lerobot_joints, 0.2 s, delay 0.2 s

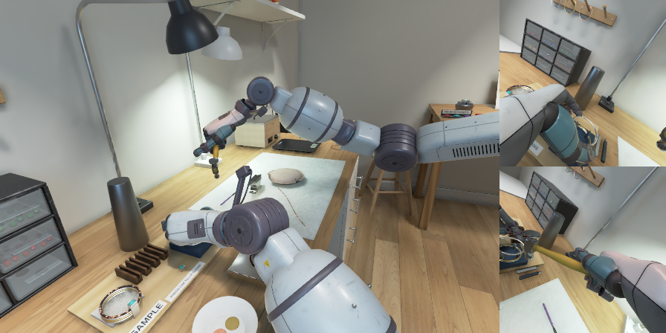R joints 103 13 -31 63 41 -74 -7, 1044 -92 137, 14 1 -99, 86 49 13, 0, tips 83 119 97, 33 54 71, 7 54 66. L joints 73 21 -21 95 17 -58 85, 977 149 69, 53 -65 -55, -77 -63 0, 44, tips 22 -14 154, 22 -103 155, 9 -55 83. Torso joints 270. Base. Camera 601 559 426, 42 -82 -38, -90 -44 -6
{"right_j1.pos": 103.1, "right_j2.pos": 13.4, "right_j3.pos": -31.2, "right_j4.pos": 62.8, "right_j5.pos": 40.9, "right_j6.pos": -73.9, "right_j7.pos": -7.3, "right_grip.pos": 0, "right_thumb_x.pos": 82.6, "right_thumb_y.pos": 119.1, "right_thumb_z.pos": 97.4, "right_index_x.pos": 32.5, "right_index_y.pos": 53.8, "right_index_z.pos": 70.8, "right_middle_x.pos": 7.4, "right_middle_y.pos": 54.0, "right_middle_z.pos": 66.0, "left_j1.pos": 72.9, "left_j2.pos": 21.5, "left_j3.pos": -20.9, "left_j4.pos": 94.7, "left_j5.pos": 17.5, "left_j6.pos": -58.5, "left_j7.pos": 84.5, "left_grip.pos": 37, "left_thumb_x.pos": 21.7, "left_thumb_y.pos": -14.4, "left_thumb_z.pos": 153.7, "left_index_x.pos": 21.5, "left_index_y.pos": -103.2, "left_index_z.pos": 154.7, "left_middle_x.pos": 8.8, "left_middle_y.pos": -55.0, "left_middle_z.pos": 83.3, "t1.pos": 270.2, "forward.pos": 0.0, "left.pos": 0.0, "turn_left.pos": 0.0}

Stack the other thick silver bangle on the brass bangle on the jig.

{"right_j1.pos": 103.1, "right_j2.pos": 13.4, "right_j3.pos": -31.1, "right_j4.pos": 62.7, "right_j5.pos": 41.1, "right_j6.pos": -74.0, "right_j7.pos": -7.2, "right_grip.pos": 0, "right_thumb_x.pos": 84.0, "right_thumb_y.pos": 117.8, "right_thumb_z.pos": 98.0, "right_index_x.pos": 32.9, "right_index_y.pos": 55.6, "right_index_z.pos": 69.6, "right_middle_x.pos": 7.0, "right_middle_y.pos": 56.1, "right_middle_z.pos": 66.1, "left_j1.pos": 72.4, "left_j2.pos": 21.3, "left_j3.pos": -20.4, "left_j4.pos": 94.7, "left_j5.pos": 17.7, "left_j6.pos": -57.5, "left_j7.pos": 84.8, "left_grip.pos": 25, "left_thumb_x.pos": 23.6, "left_thumb_y.pos": -18.5, "left_thumb_z.pos": 153.7, "left_index_x.pos": 22.4, "left_index_y.pos": -99.2, "left_index_z.pos": 154.7, "left_middle_x.pos": 8.8, "left_middle_y.pos": -55.1, "left_middle_z.pos": 83.2, "t1.pos": 270.2, "forward.pos": 0.0, "left.pos": -0.1, "turn_left.pos": 0.0}
